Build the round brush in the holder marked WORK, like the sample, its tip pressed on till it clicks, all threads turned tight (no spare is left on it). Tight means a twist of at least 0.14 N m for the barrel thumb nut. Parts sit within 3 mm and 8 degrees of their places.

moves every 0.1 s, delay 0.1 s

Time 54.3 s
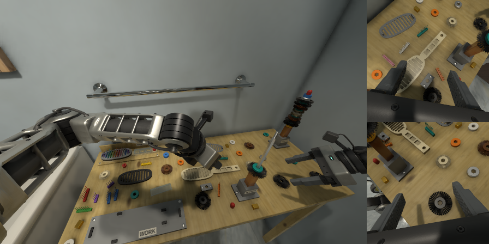C535 R595601315440574529544501590081e628534232 L523584317546582535560500420070e427548312

R505513502
hold
R500500500
hold
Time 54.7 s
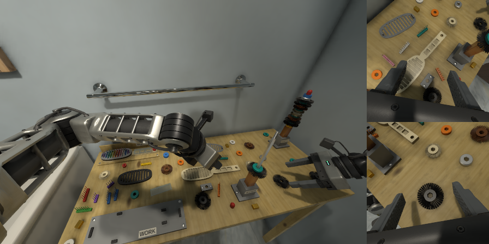C535 R599608316441575531546500589081e627536234 L523584317546582535560500420070e427548312

R500501500500500500486 L499501501500500500482
R497506501 L494504505500502500500
R495512502e498500507 L486509511501505499500
R494518502 L477516519502508497500
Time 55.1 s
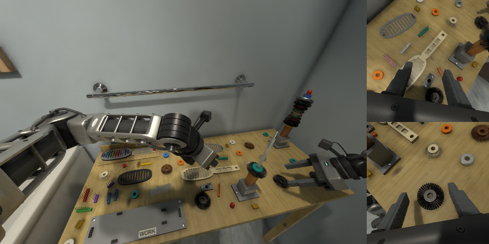C535 R598611317441575531546500589067e626537235 L520587320548581534557500418052e422549311

R494521502 L470521525502511496500
R496520501 L467523528502513496500
R498513501 L467523528502513496500
R500506500 L467525527502512496500
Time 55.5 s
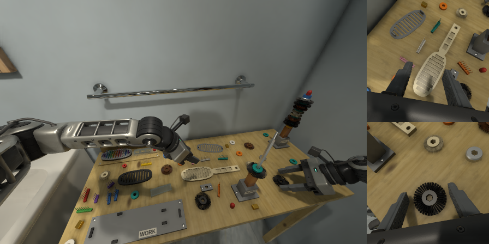C535 R596619317441575531546500589067e625540239 L506597332558577526541500409052e404551301

R501502500501501500487 L470526524502511497500
L480524517502508498500
R500500500500500500500 L490519509501505499500
L496512503
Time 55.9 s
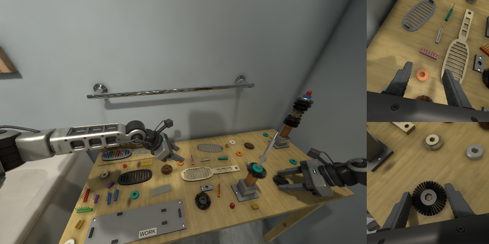C535 R596619317441574532547500588057e626541238 L497606339564575520531500405052e399552297

R500499500
R500491500500500500496
R500481500
R498468499500499500500
